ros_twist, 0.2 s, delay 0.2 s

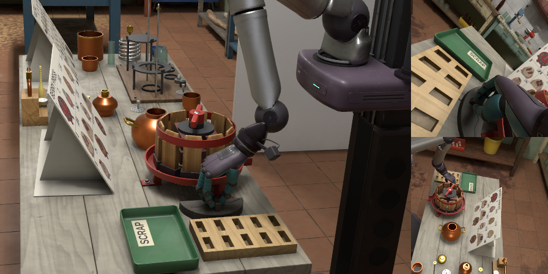R 419 191 43, 0 -9 -100, 100 1 0, 10, tips 15 36 124, 21 60 125, 4 60 125, -12 55 122, -28 57 109. Base. Camera 832 1543 799, -25 -89 -39, -97 24 6

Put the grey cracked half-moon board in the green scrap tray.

twist: {linear: {x: 0.003, y: 0.000, z: 0.187}, angular: {x: 0.00, y: 0.00, z: 0.00}}
gripper: {position: 0.000}
thumb: {thumb_x: -0.001, thumb_y: -0.007, thumb_z: 0.005}
index: {index_x: 0.000, index_y: 0.000, index_z: 0.000}
middle: {middle_x: 0.000, middle_y: 0.000, middle_z: 0.000}
ring: {ring_x: 0.000, ring_y: 0.000, ring_z: 0.000}
little: {little_x: 0.000, little_y: 0.000, little_z: 0.000}
cmd_vel: {linear: {x: 0.000, y: 0.000}, angular: {z: 0.00}}
